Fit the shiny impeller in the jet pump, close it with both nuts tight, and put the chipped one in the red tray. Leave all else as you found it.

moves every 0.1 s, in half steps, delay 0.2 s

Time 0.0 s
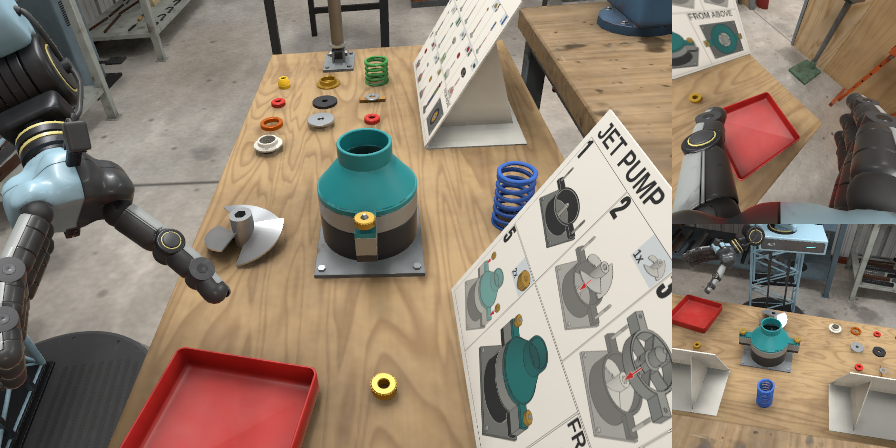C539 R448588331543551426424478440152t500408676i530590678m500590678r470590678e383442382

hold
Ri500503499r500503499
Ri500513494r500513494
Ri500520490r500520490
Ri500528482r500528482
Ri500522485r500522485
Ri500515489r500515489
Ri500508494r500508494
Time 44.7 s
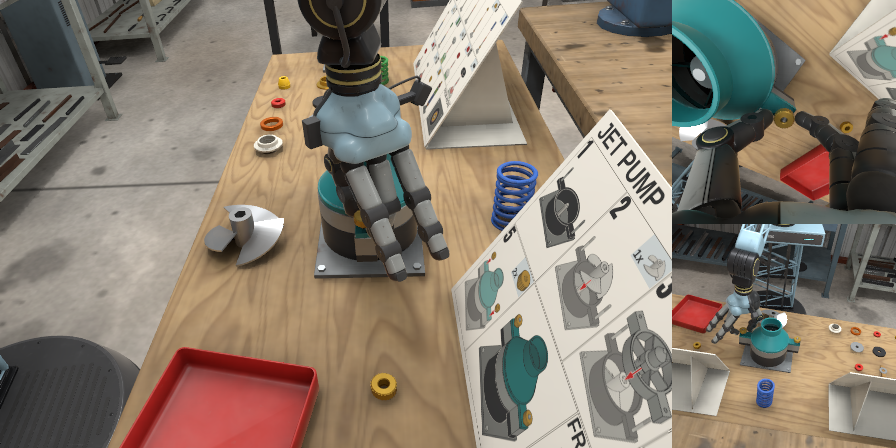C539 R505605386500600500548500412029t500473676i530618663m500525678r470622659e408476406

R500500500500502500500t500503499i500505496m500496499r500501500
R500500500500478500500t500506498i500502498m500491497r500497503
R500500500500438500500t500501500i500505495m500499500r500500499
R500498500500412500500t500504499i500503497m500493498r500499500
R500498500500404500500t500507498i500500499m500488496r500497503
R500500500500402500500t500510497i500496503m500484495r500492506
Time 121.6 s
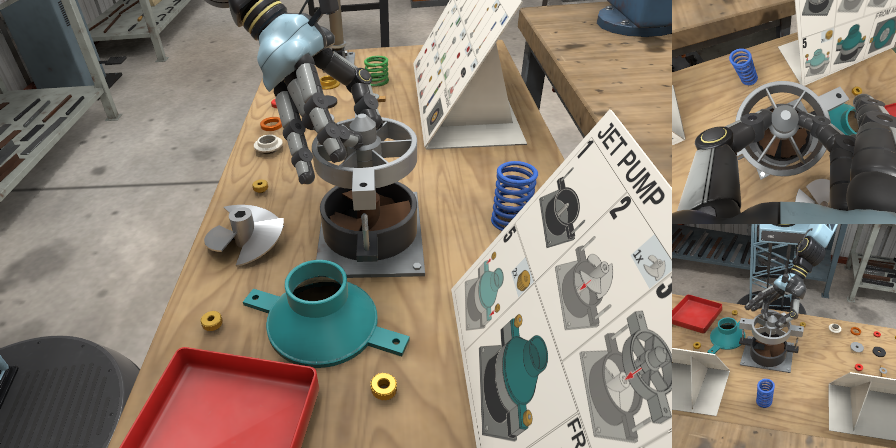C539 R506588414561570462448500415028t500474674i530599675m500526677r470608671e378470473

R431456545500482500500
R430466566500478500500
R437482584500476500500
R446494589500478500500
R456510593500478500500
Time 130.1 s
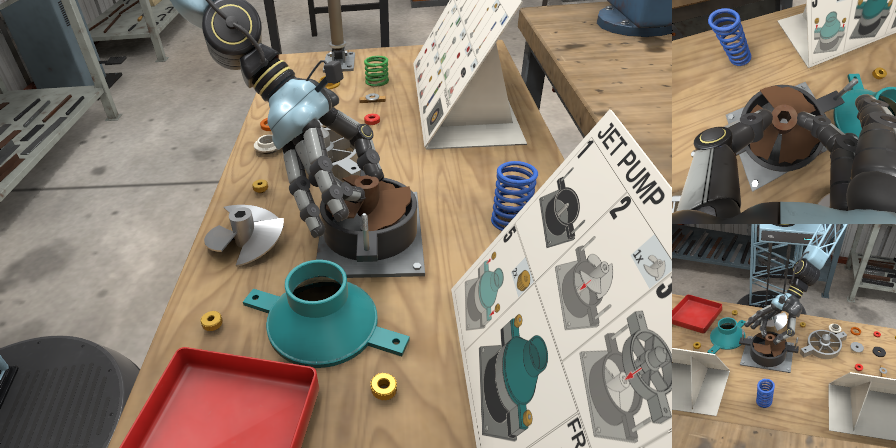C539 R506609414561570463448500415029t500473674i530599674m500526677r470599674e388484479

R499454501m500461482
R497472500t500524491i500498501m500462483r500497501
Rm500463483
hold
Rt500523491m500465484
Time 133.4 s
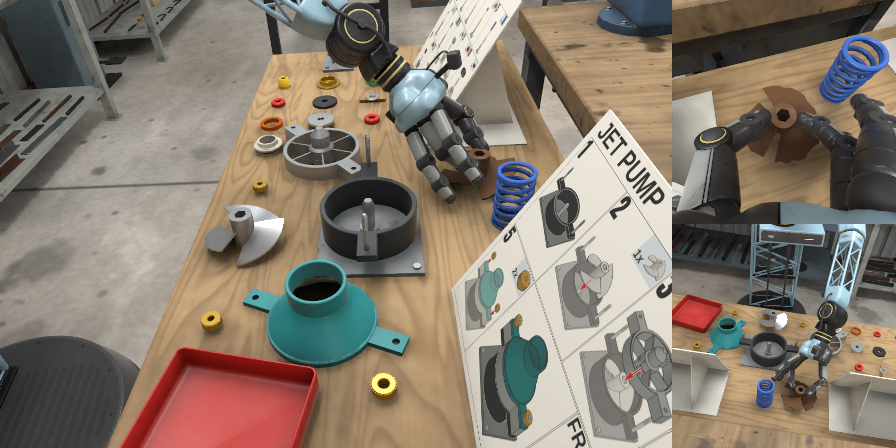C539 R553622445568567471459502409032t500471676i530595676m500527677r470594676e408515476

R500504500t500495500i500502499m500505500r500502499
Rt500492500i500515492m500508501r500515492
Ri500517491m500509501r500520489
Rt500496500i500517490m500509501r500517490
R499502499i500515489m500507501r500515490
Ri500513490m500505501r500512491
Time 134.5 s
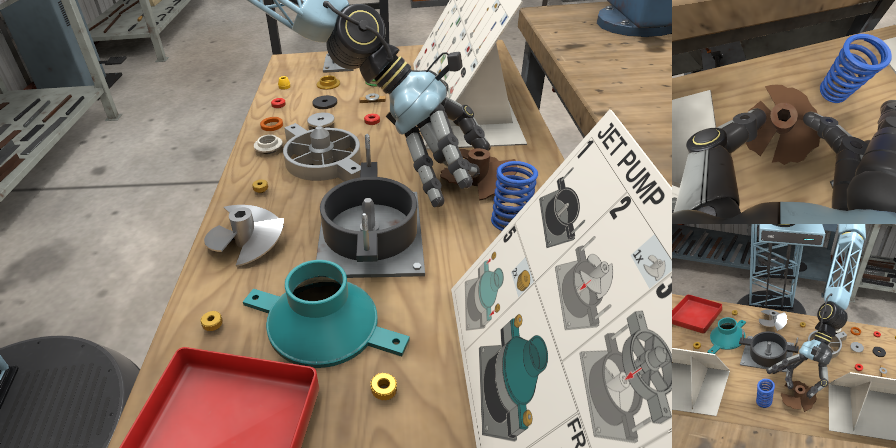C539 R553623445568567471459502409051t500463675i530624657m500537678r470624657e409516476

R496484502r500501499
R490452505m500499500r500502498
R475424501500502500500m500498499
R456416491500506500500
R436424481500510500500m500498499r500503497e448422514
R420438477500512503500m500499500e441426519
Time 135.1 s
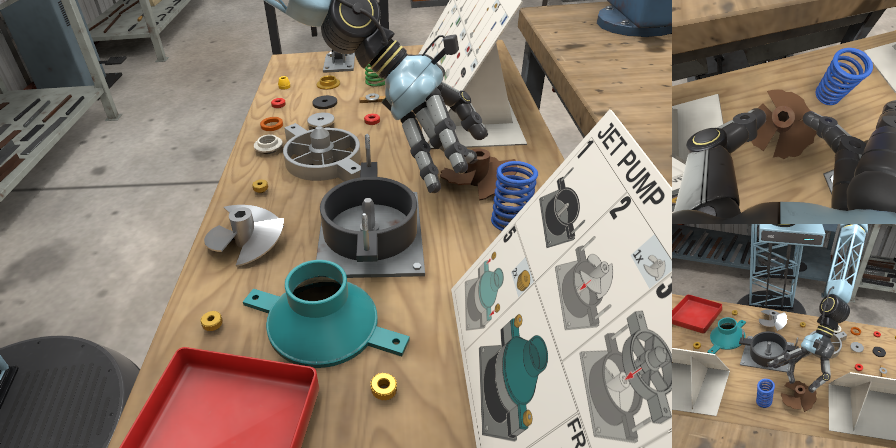C539 R551614445568567470458502409050t500463675i530625657m500536679r470623659e405508477

R409452472500512503500e437436526
R404466470499512501500e436448530
R400476469499512501500e434456532
R399482468500512503500e435468537
R399486468500514503500e435474537
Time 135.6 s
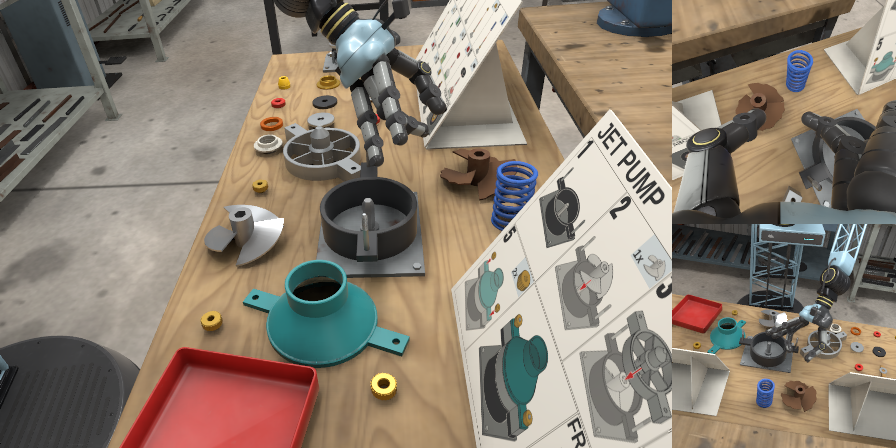C539 R529598439565568465451502413048t500463675i530625657m500535678r470622659e389490482

R399492468497514503500e437476534
R399496468497512503500e440480532
R399500468499512501500e440488534
R397504466499512501500e442492536
R399510468499512501500e446494531
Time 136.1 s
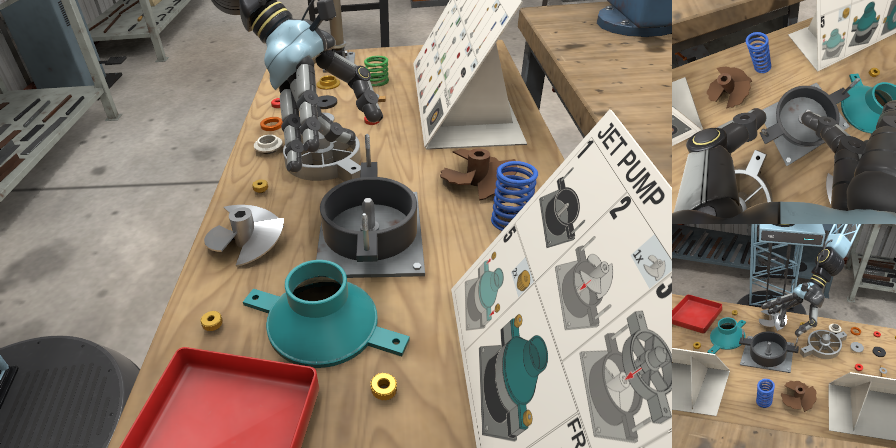C539 R502595430560568459442502418048t500463675i530625657m500535678r470622659e372481490

R399514468499514501500
R399518468500514503500
R400522469499512504500
R403530469497512503500
R416540473499512501500
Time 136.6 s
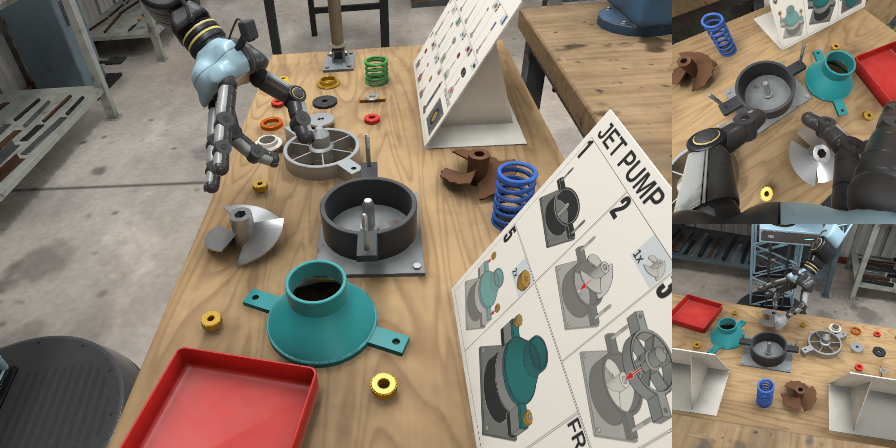C539 R475598422555569453434502425048t500463675i530625657m500535678r470622659e358478497

R436550481499510501500
R460544487
R481524493
hold
R499502499
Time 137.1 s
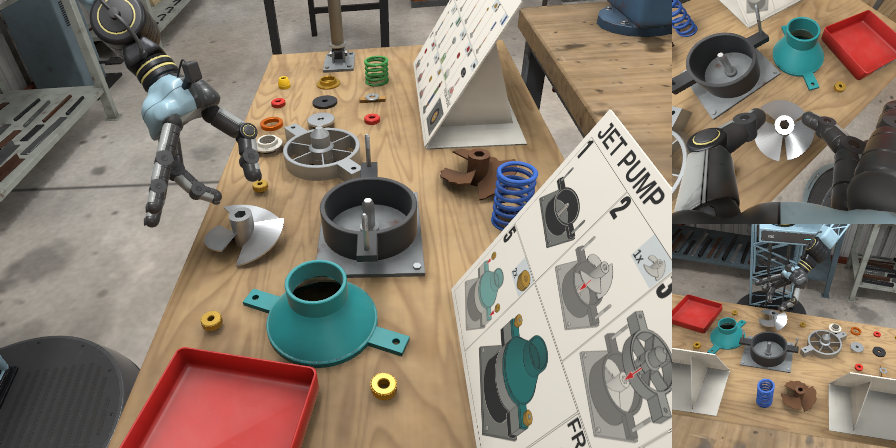C539 R456609415550569448428500430048t500463675i530625657m500535678r470622659e353484504

hold
hold
hold
R506532500
R508562500
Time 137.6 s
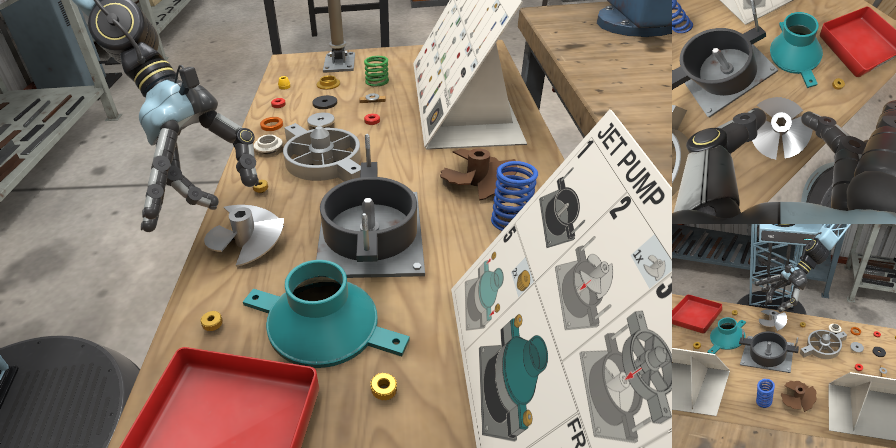C539 R455610415550569448428500431048t500463675i530625657m500535678r470622659e353484504

R507564498
R503542500
R499520501
R500508500
hold
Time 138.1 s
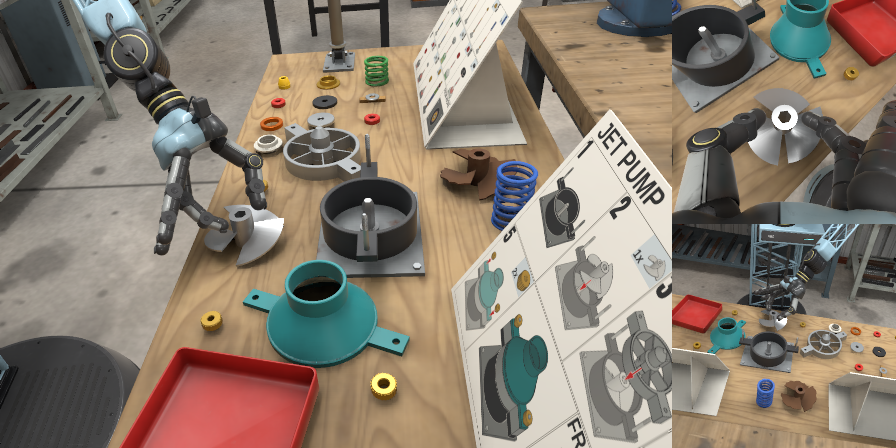C539 R456622415550569448428500431048t500463675i530625657m500535678r470622659e360493507

Rt500501500m500498500r500502498
Rt500505500m500495500
Rt500508500m500491500
Rt500510500m500495500r500503497
Rt500504500m500495500
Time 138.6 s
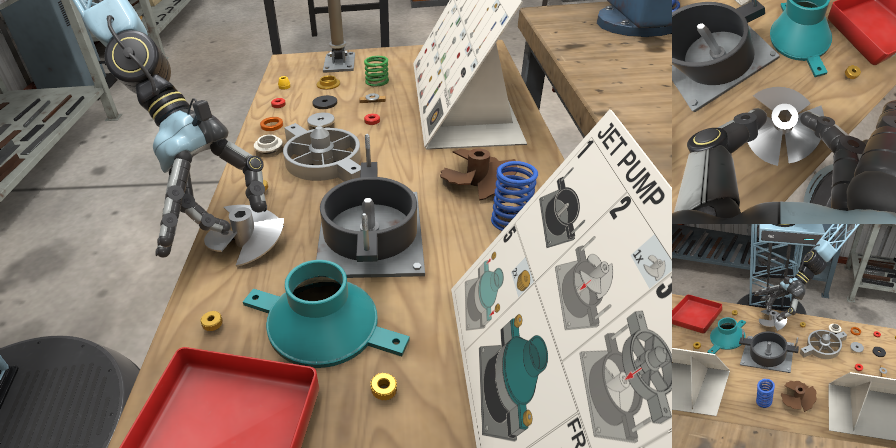C539 R456622415550569448428500431043t500465675i530625657m500532678r470621660e361494507

Rt500504500m500499500
Rt500509497i500498502m500483495r500502498
Rt500519493i500495505m500468487r500499501
Rt500525490i500492507m500459481r500495504
R500494500t500523491i500492507m500464483r500493506
R500488500t500522492i500492506m500466485r500492506
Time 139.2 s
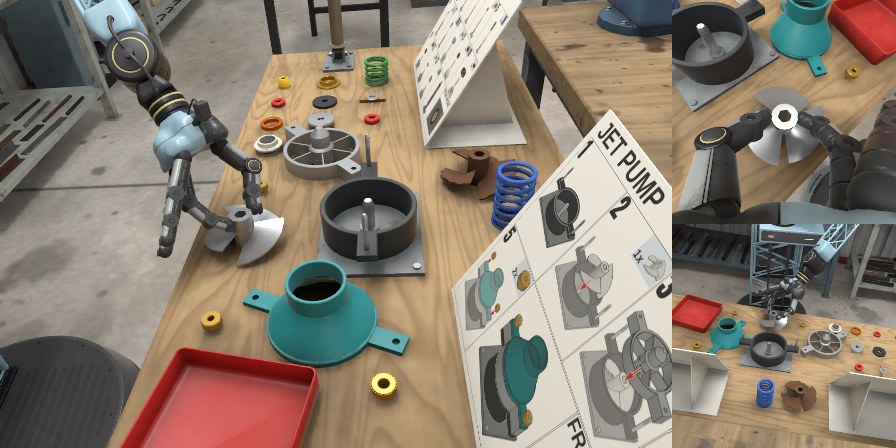C539 R456622415550569448428500431030t500472675i530622660m500526678r470619662e361494507

R500478500t500521492i500491506m500468486r500493505
R499468499t500519493i500493505m500469487r500495503
R497456500t500518494i500492505m500471488
R499454501i500492505r500501499
R499470501t500517494i500494503m500472489
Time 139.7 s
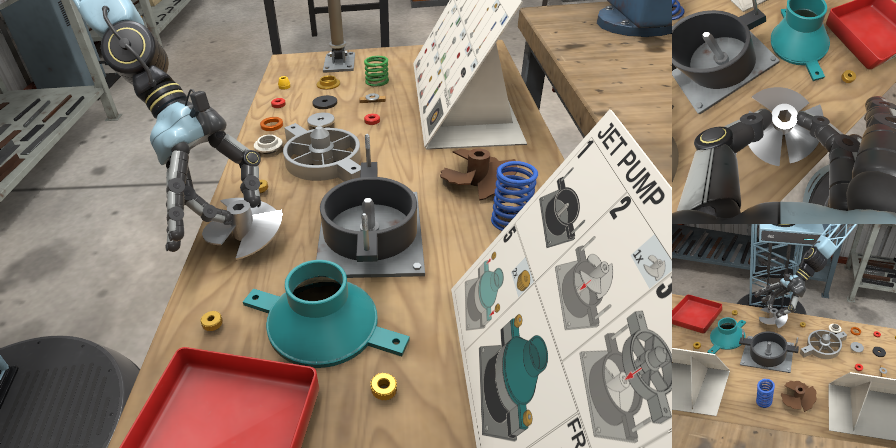C539 R456618415550569448428500431030t500473675i530610669m500525678r470606672e359491506

R500488500500502500500i500495503m500473489
Ri500496502
Ri500495502
R503492500
R517474499
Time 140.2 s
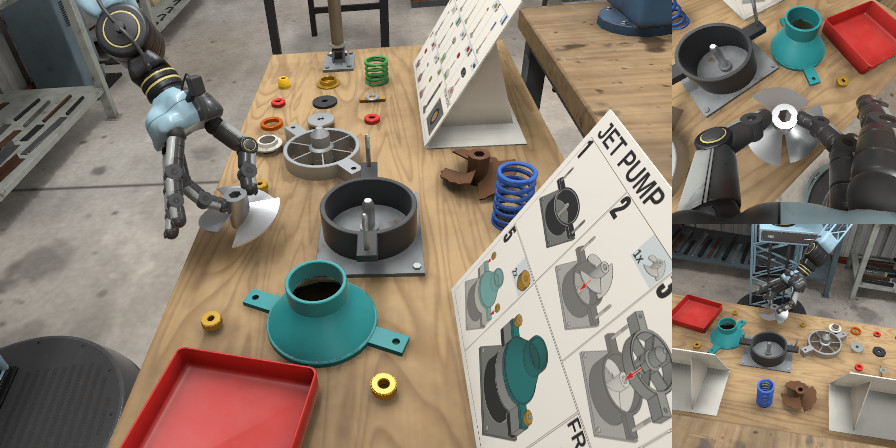C539 R456613415549570448427500431030t500473675i530601674m500526678r470603673e356486504

R537456499t500516495i500497501m500474490
R559448498500498500500
R578452496
R588460497
R590468497500498497500
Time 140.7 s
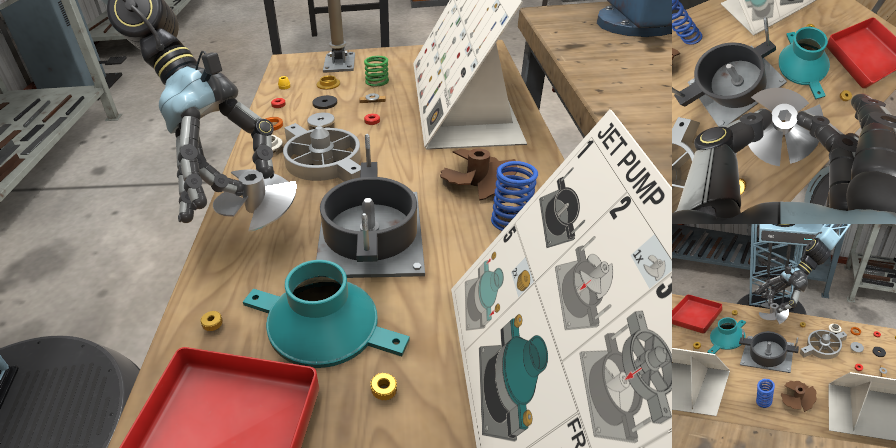C539 R465604415550570448428500431030t500473675i530596676m500526678r470603673e357483501

R593476497
R595482496
R596488497500498500500
R592494499t500515495m500475491
R574508498
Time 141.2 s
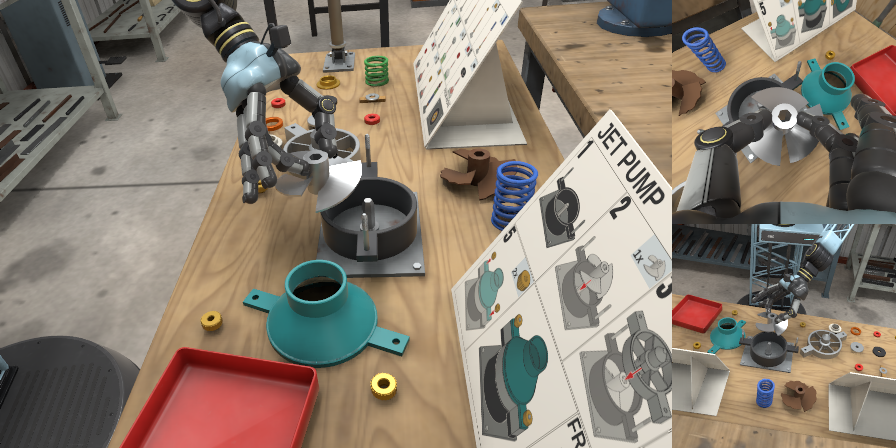C539 R491598414550570448428500430030t500473675i530595676m500526678r470603673e370485495

R552520500
R527516501
R510504501t500514496m500477491
Rt500513496m500478492
R500498500501498499500
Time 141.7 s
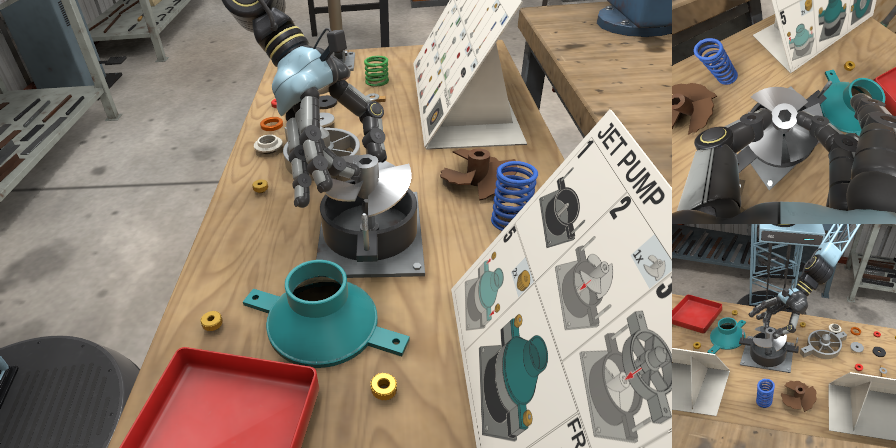C539 R506601414550570449429499430029t500473675i530595676m500525678r470603673e382493492

R500498500m500479492
hold
Rt500512496m500480492
hold
R497502500497502500500
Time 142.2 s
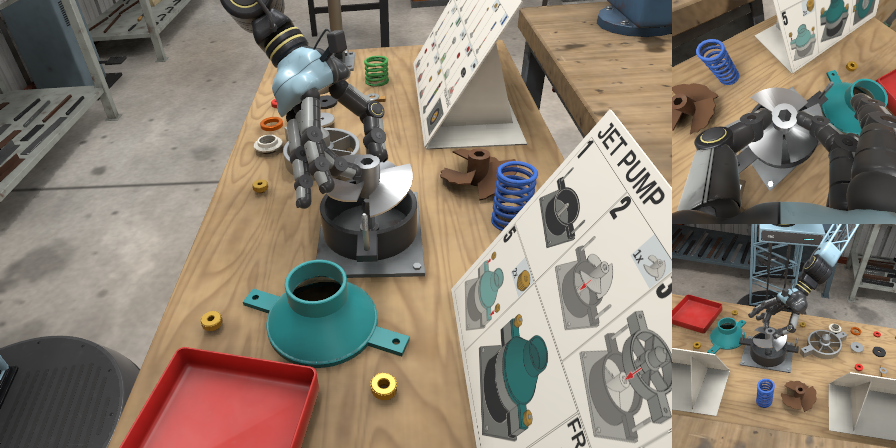C539 R506601414551570450429500429030t500472675i530595676m500525678r470603673e382492491

R497512503492506500500
R497518506492506500500
R499514504
R497508497
R499508499
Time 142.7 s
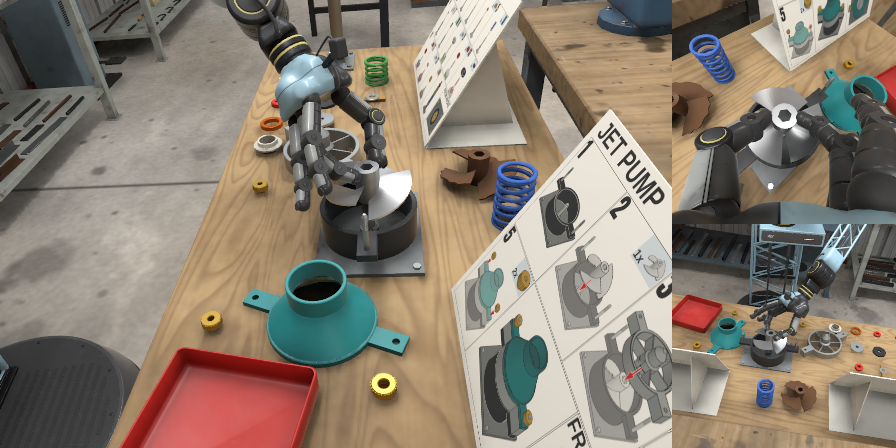C539 R506605415549568445427497431030t500472675i530595676m500525678r470603673e382499496

R499508501
R499508499
R499512499
R499518501
R499522501
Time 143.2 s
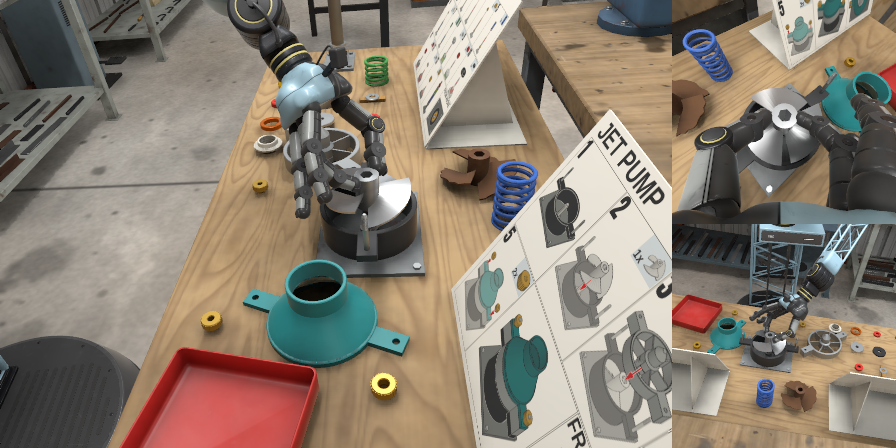C539 R506608414549568445427497432030t500472675i530595676m500525678r470603673e383501497

R500524500
R500524500
R499522501
R499520501
R500520500
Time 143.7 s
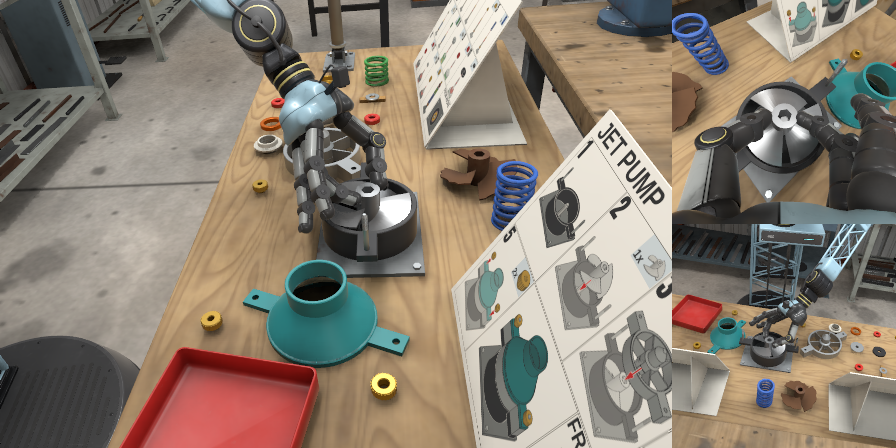C539 R506615414549568445427497432030t500472675i530595676m500525678r470603673e385506497

R500514500
hold
Rt500514496m500478492r500505497
Rm500477491
hold
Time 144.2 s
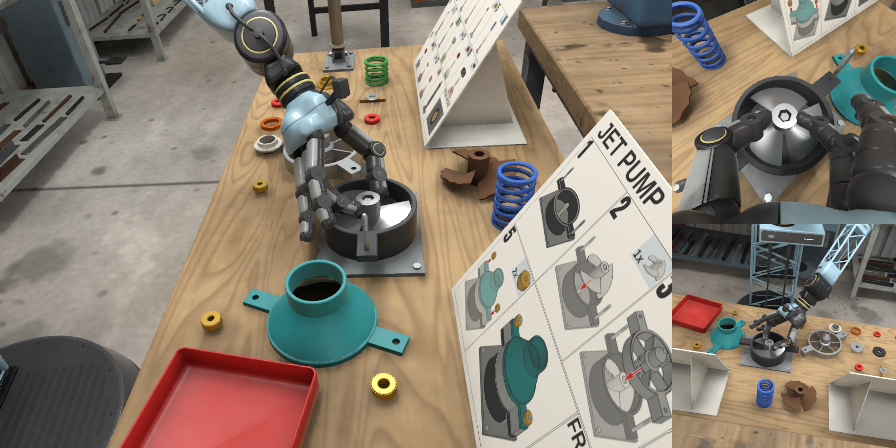C539 R506618414549567445427497432029t500473675i530595676m500525678r470603673e386509498

R499504499t500507498m500488496r500501500
Rt500499500m500500501r500497502
Rm500501500
hold
Rt500499500m500501500r500498501
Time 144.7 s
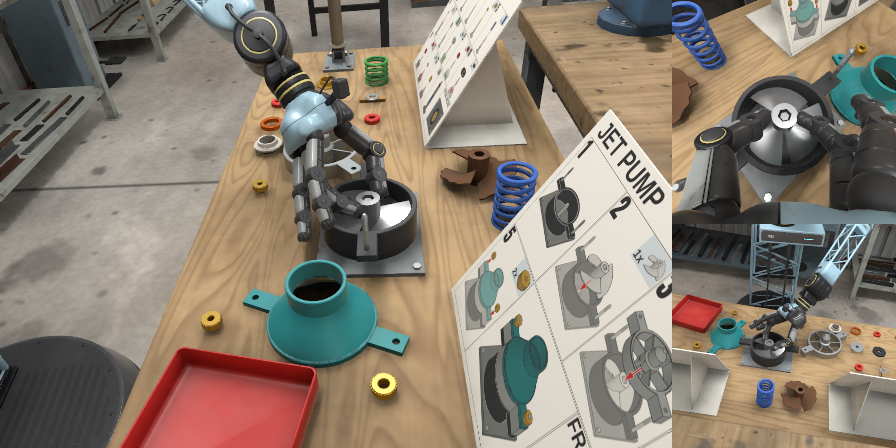C539 R506618414549567445427497431032t500471675i530595676m500526678r470606672e386509498

Ri500502499m500501500r500501500
Rt500495500i500505498m500506500r500504498
Rt500492500i500515492m500508500r500512492
Rt500492500i500517490m500506500r500513491
Rt500496500i500516490r500513490
Ri500514490r500510491
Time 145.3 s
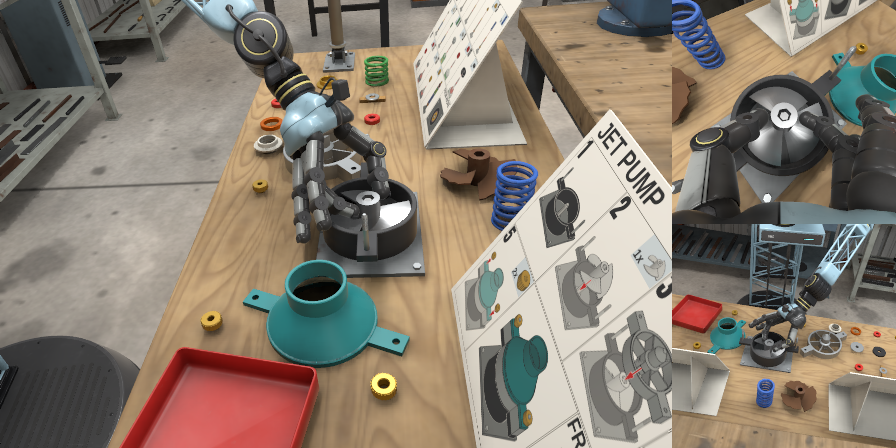C539 R506619414549568445427497431044t500465676i530604672m500533678r470610669e386509498

Ri500511492r500508493
Ri500508493
Ri500505496
hold
hold
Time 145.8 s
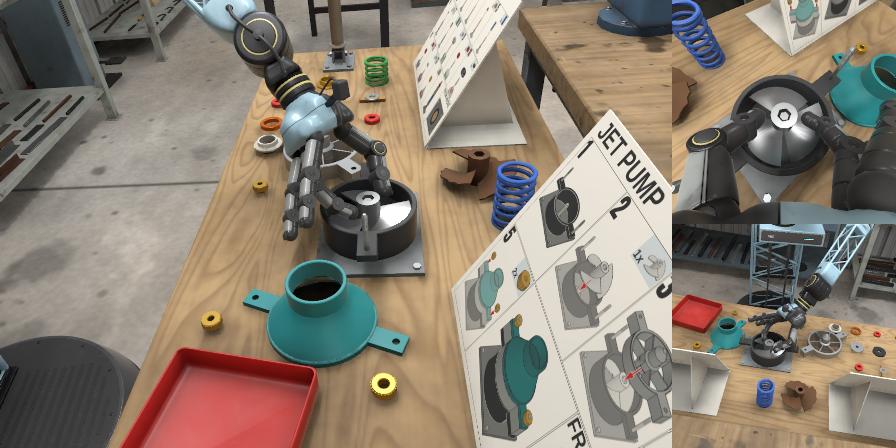C539 R506619414549568445427497431048t500463676i530622659m500534678r470624658e386509498

R497468503
R490438507
R472428512500492500500
R455444516499484501500
R443466531501474501500
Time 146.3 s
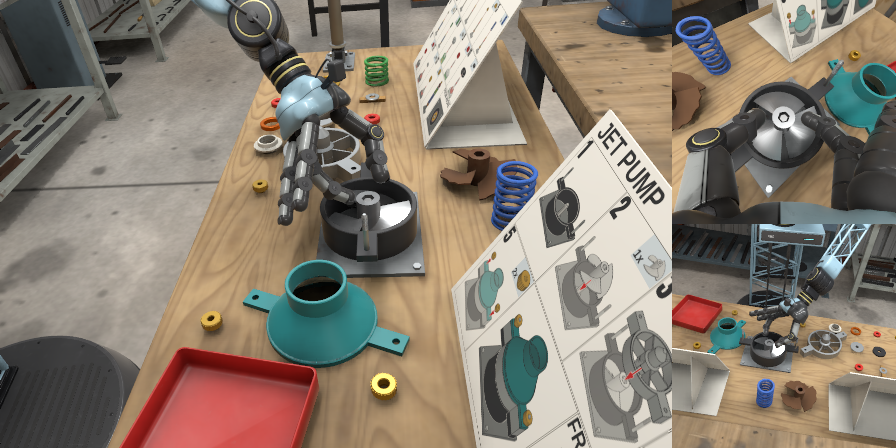C539 R504610416550567446428497431048t500463676i530625657m500534678r470624657e383505498

R436484547501468501500
R440492558501466501500
R445498567503466500500
R454500572503466500500
R461500573501466501500
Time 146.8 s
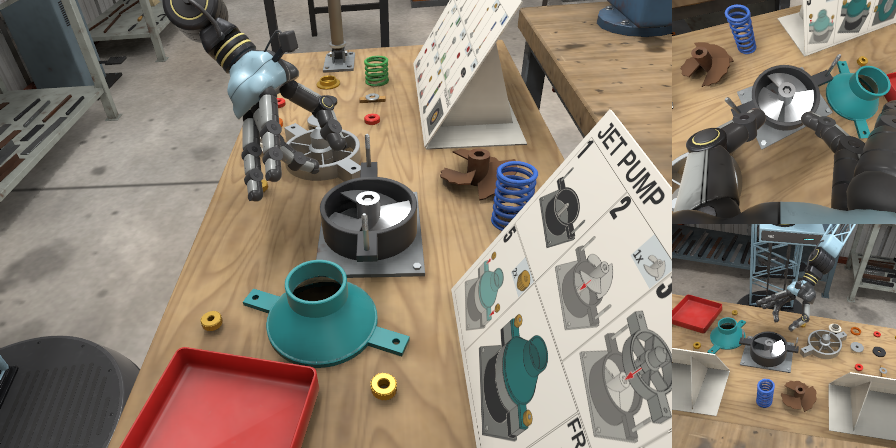C539 R489603427562568461449497414048t500463676i530625657m500534678r470624657e369483494

R468502577501466501500e475456474
R474504580503464500500e482462472
R481506581504464501500
R487508581503464503500
R498510581503466503500
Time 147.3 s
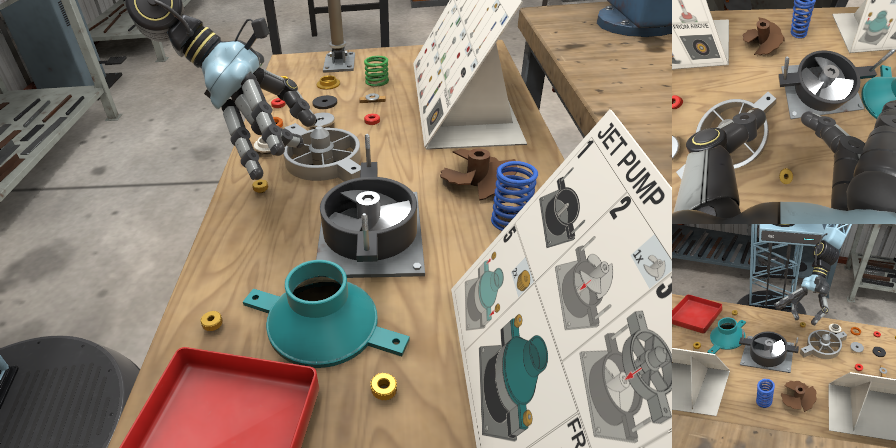C539 R480604449571568484479499402048t500463676i530625657m500534678r470624657e361470488

R509512580501466501500e526486467
R520520563501470501500e537500472
R523526543504476501500e543508475
R518520522504486501500e535508481
R509510508e518502487
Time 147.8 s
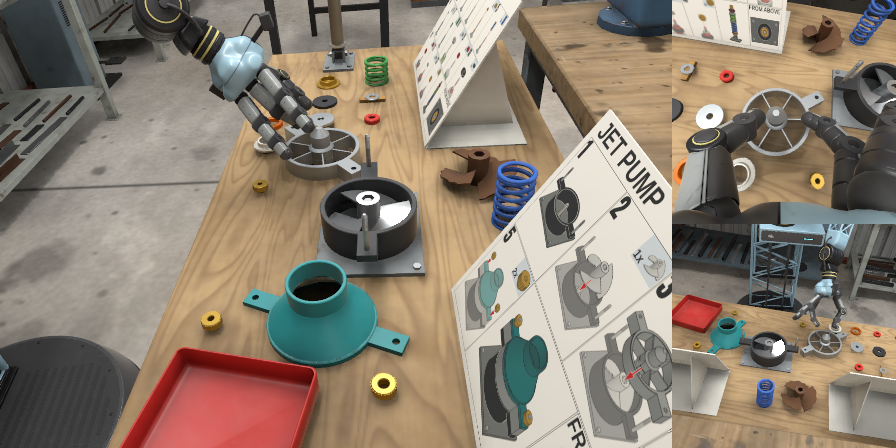C539 R481608469572569505508499400048t500463676i530625657m500534678r470624657e364466481

hold
R501500499
hold
hold
R511532500
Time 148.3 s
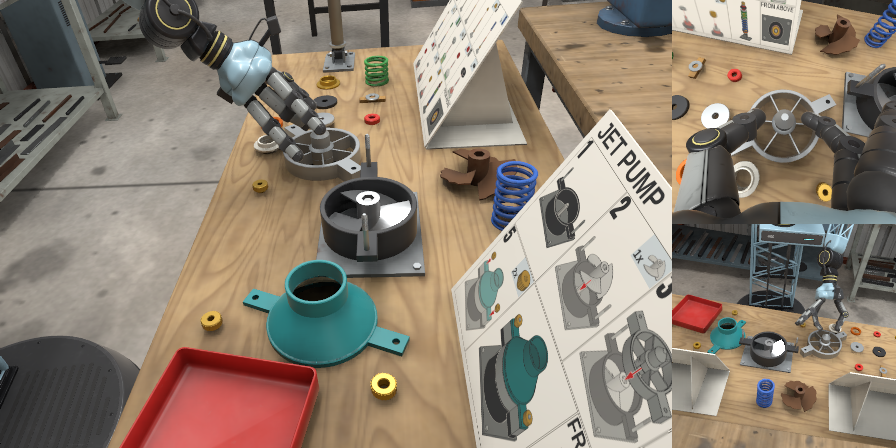C539 R483610471571569509512500401048t500463676i530625657m500534678r470624657e369467478

R520560499
R517564499
R504542498
R499520499
hold
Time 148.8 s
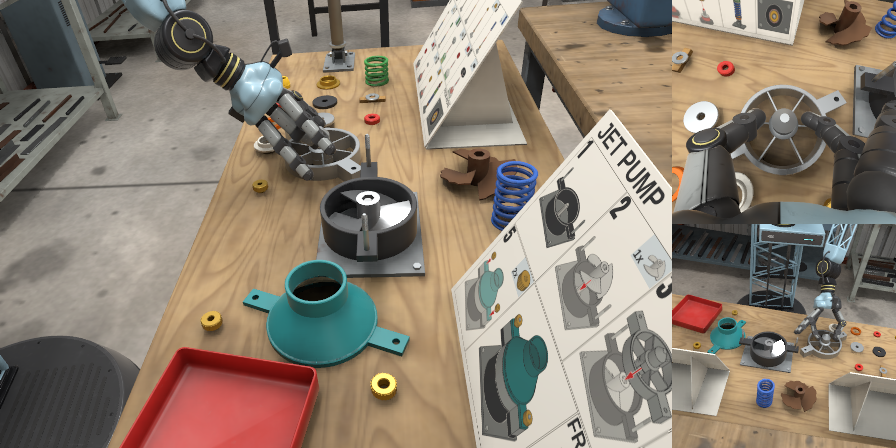C539 R486620471571570509512500401048t500463676i530625657m500534678r470624657e375475481

hold
Rt500501500m500498500
Rt500505500m500494500
Rt500508500m500491500
Rt500511500m500489500
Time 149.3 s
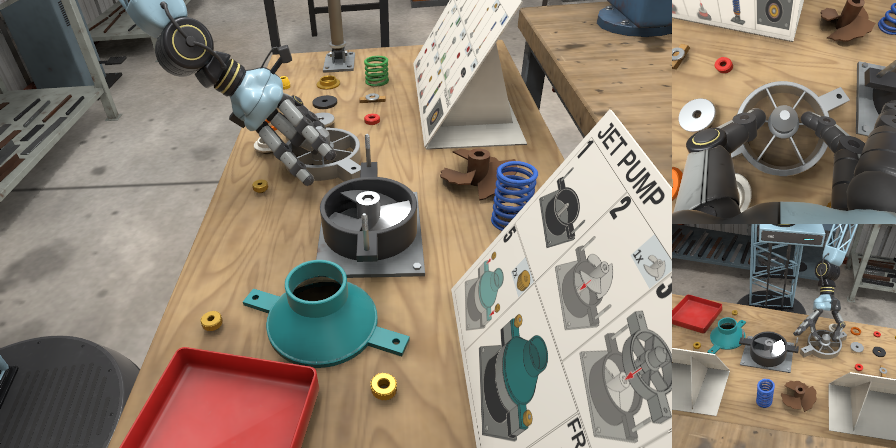C539 R486622471571570509512500401047t500463676i530625657m500534678r470624657e377477482

Rt500510500m500494500
Rt500504500m500500499
Rt500505498m500489496
Rt500516494i500496503m500470488r500494505
Rt500526489i500493506m500456479r500493506
Rt500530486i500492507m500452474r500493506
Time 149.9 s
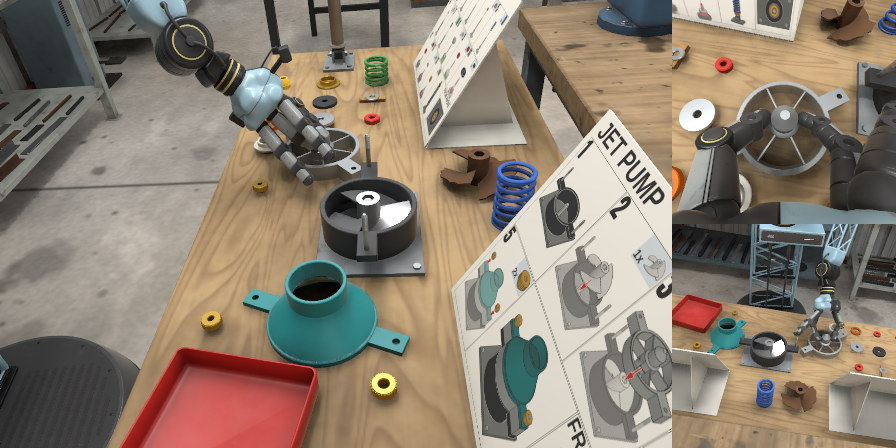C539 R486622471571570509512500401032t500472676i530625657m500527678r470624657e376477482

Ri500492506m500453475r500492506
R499494501t500529487i500492506m500454476r500492506e495498506
R497488500t500528488i500492506m500455477r500492506
R500478500i500492505r500492505
R500466497i500493505r500492505
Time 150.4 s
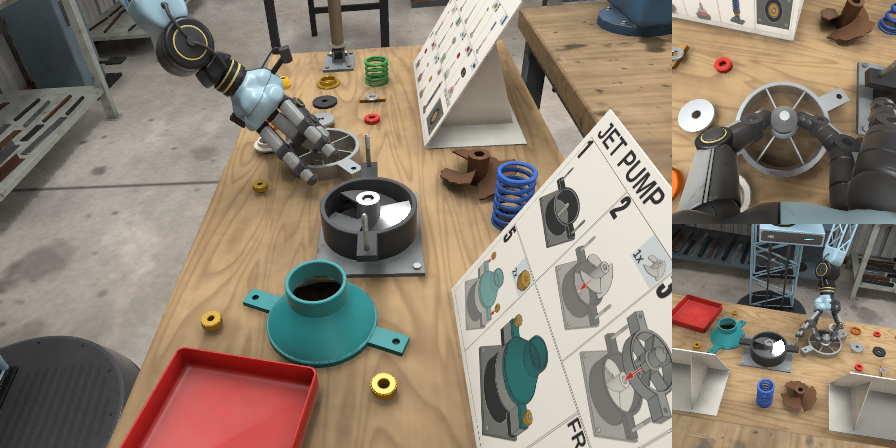C539 R486622471571570509512500401028t500473675i530614666m500525678r470614666e376477483

R499456499t500527488i500497502m500456477
R497452500i500497502r500494504
R499466499t500527489i500501499m500456478r500495503
R499484499
Rr500499500
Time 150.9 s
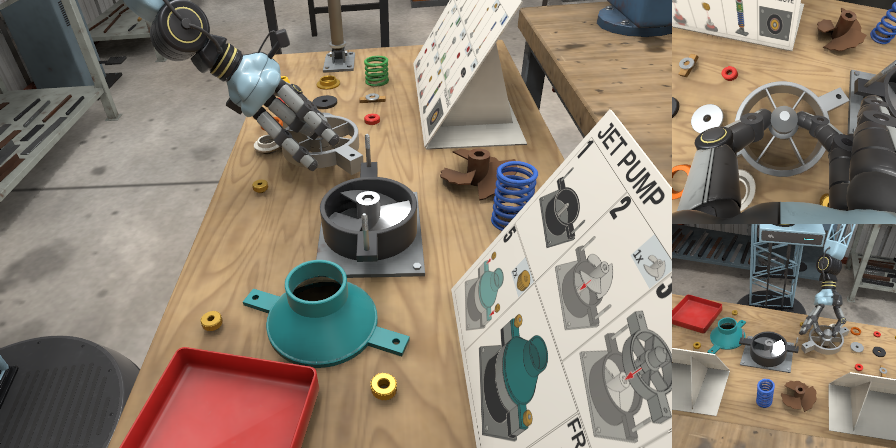C539 R485614471571570509512500401028t500473675i530605672m500525678r470604672e373471479

hold
R497490497r500499500
R491466489500506500500m500457478r500497501
R484436479500514500500e448464497
R479414469500518500500r500497501
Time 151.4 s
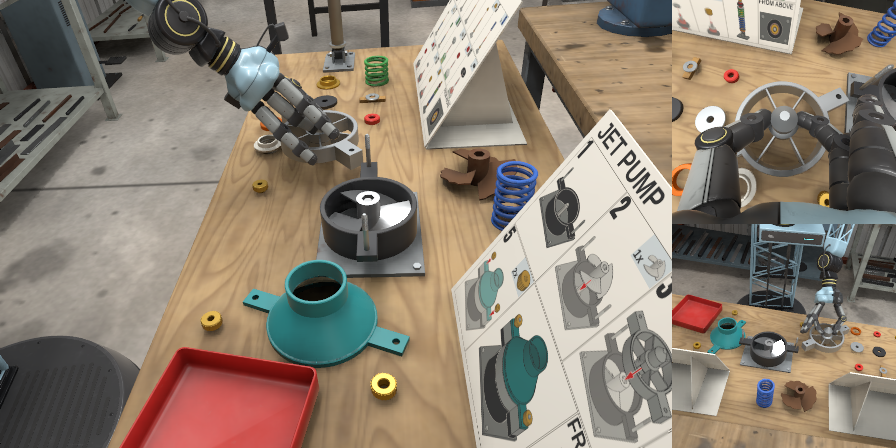C539 R485612471571570509512500401028t500473675i530603673m500525678r470600674e372469478

R480408460499520499500r500497501
R487408447499522499500
R492414438500522500500
R501420429500524500500
R508428422500524500500
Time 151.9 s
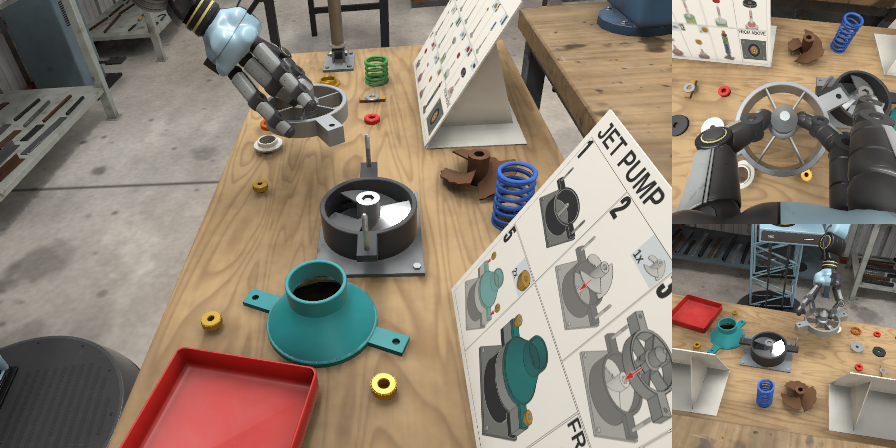C539 R481592461572569498496500400028t500473675i530603673m500525678r470595676e357457474

R515438420499522499500
R524448413497522500500
R533462410500522500500
R538474410500522500500
R545494411499522499500
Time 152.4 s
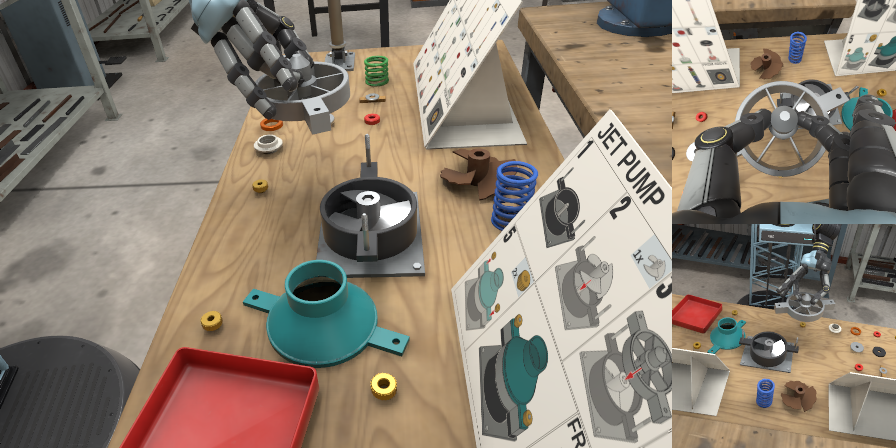C539 R484575440570570483476500403028t500473675i530603673m500525678r470595676e351451468

R554512419499522499500
R559534432499522499500
R562550446499522499500
R551562469500518500500
R536560488500514500500
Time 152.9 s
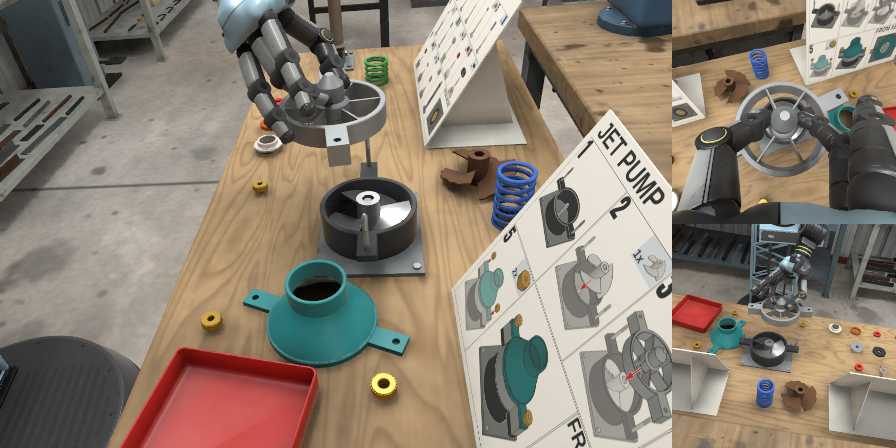C539 R498576418565570469457500410028t500473675i530603673m500525678r470595676e366458468

R517536497
R504514501499502499500
hold
hold
hold
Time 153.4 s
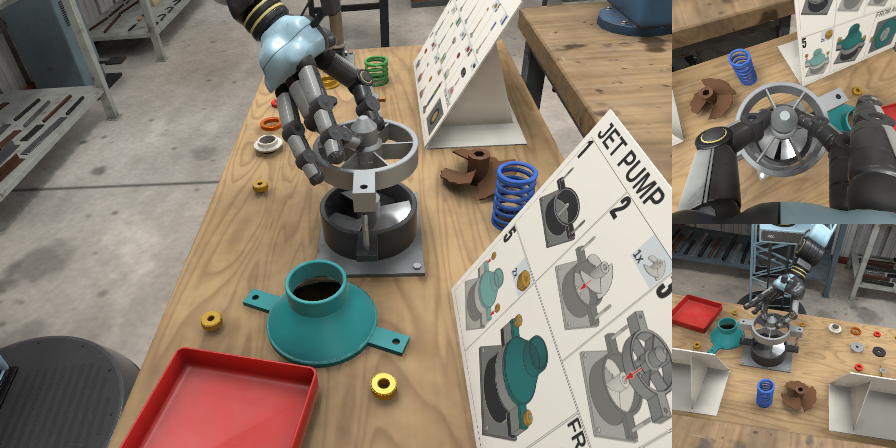C539 R506589413561570462447500415028t500473675i530603673m500525678r470595676e379471474

hold
hold
R499494501
hold
R497494500
hold
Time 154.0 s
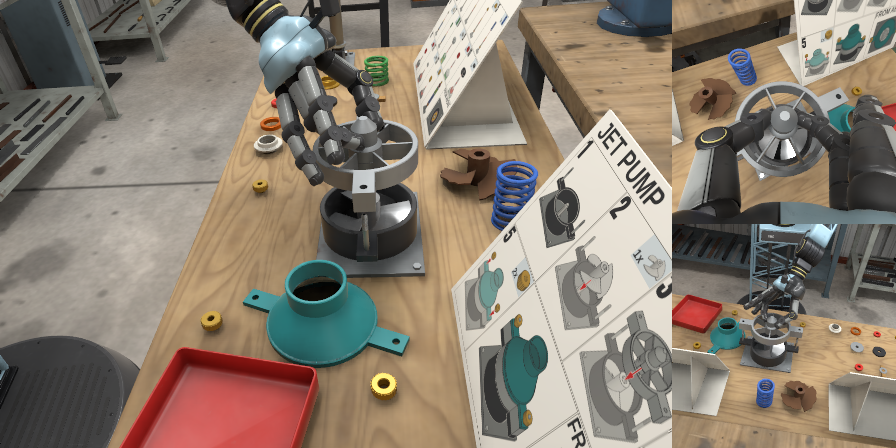C539 R506589413561570462448500415028t500473675i530603673m500525678r470595676e379472475

hold
R499504501
R500514500500502500500
R500516500
R499510501
R497508500
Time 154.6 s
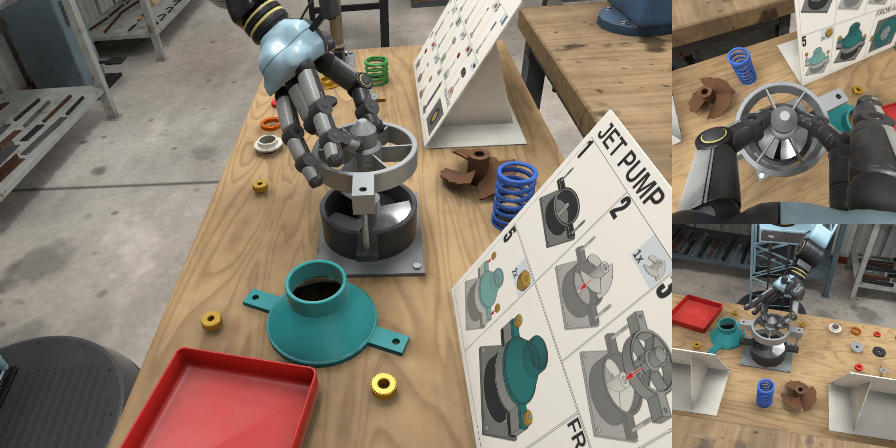C539 R506590413561570462447500415028t500473675i530603673m500525678r470595676e379473475

R497510500
R499512499
R499512499
R497518500
R499524501
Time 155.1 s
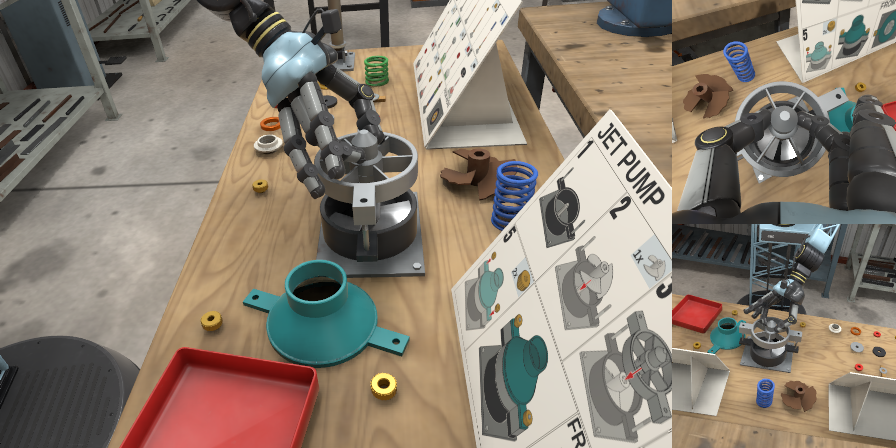C539 R506594413561570462447500415028t500473675i530603673m500525678r470595676e381475476

R500528500
R499528499
R497526500
R497524500
R499520501
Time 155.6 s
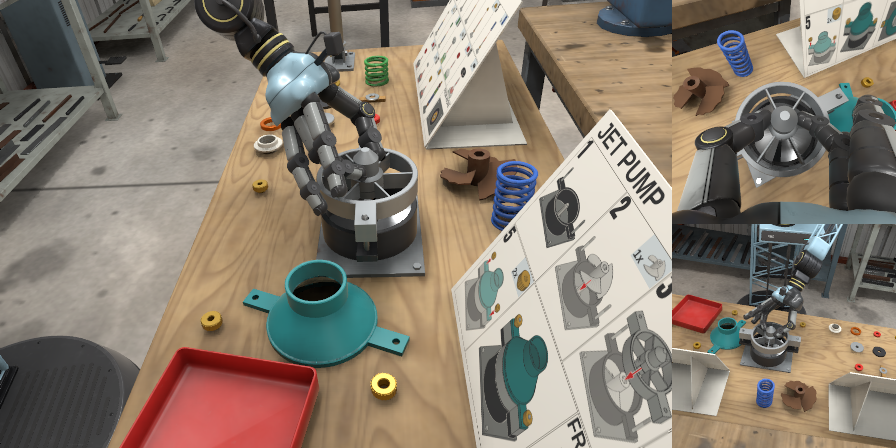C539 R506602413561570462447500415028t500473675i530603673m500525678r470595676e385480478

R499516501
R499506501
hold
hold
R500502500t500514496i500503498m500477492
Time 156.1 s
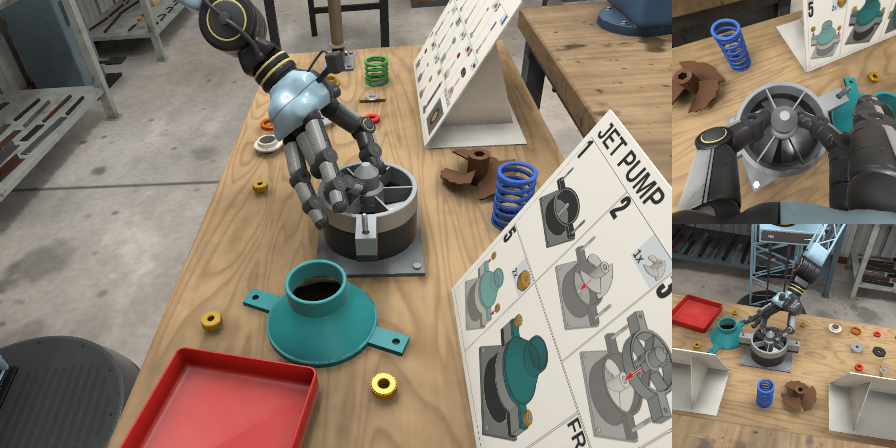C539 R506607413561570462447500415028t500473675i530603673m500525678r470595676e387483479

Rt500501500i500501500m500499500
Rt500499500m500501500
hold
Rt500499500
Rt500499500m500500499r500502499
Rt500495500i500503499m500505500r500505497
Rt500490500i500512492m500509500r500516492
Rt500491500i500512492r500517491
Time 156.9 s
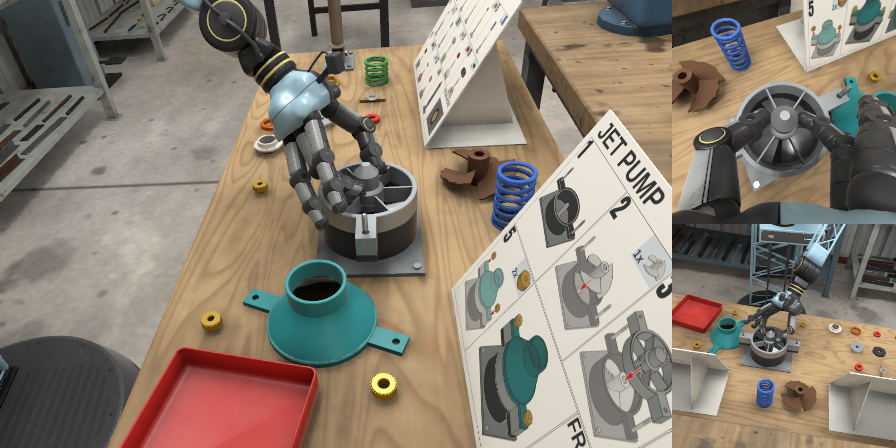C539 R506607413561570462447500415034t500471675i530603673m500528678r470595676e387483479

R499500499t500496500i500508494m500504500r500520487
Ri500510492r500514490
Ri500509492m500499500r500511491
Ri500509492r500506495
Ri500505496r500503497
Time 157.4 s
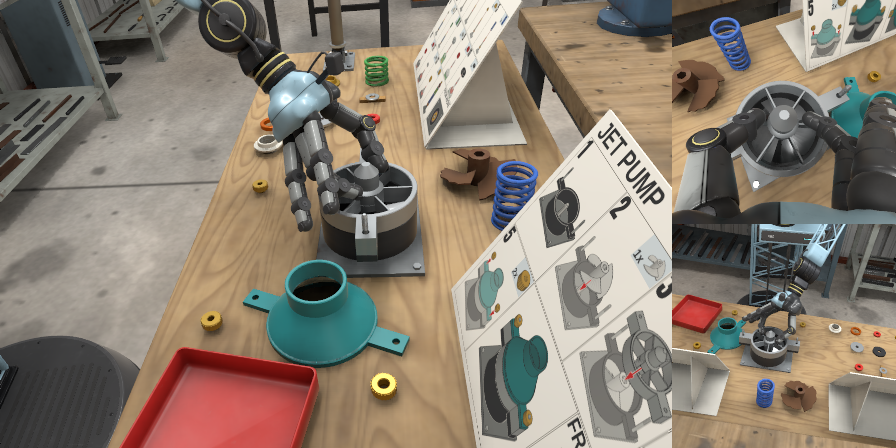C539 R506608413561570462447500415049t500463676i530616665m500536678r470620661e387483478

Ri500505496r500505496
hold
Ri500505496r500503497
R497482503t500496500m500504500
R492450506t500493500m500507500
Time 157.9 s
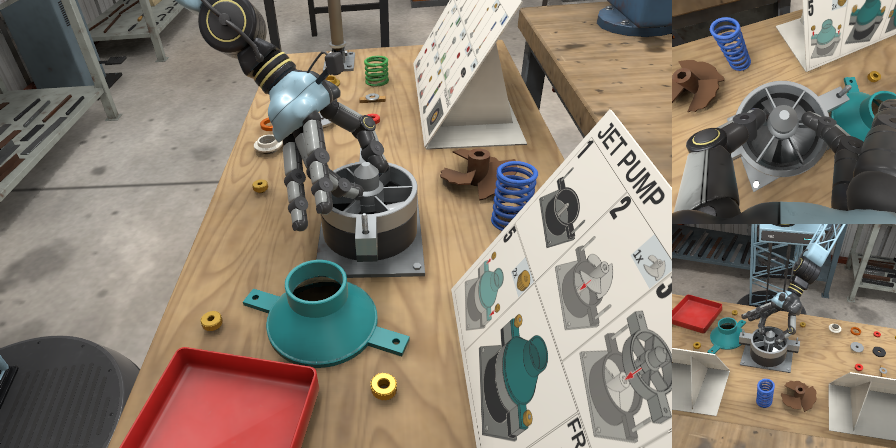C539 R506608413561570462447500415049t500463676i530622659m500535678r470625657e387483478

R477434504500492500500t500490500i500502498m500510500
R463446493500480500500t500488500m500511500e463420443
R453464477500470500500t500487500m500512500e473412414
R448474468501464501500t500488500m500512500e480410387
R446480458503462500500t500491500e488418373
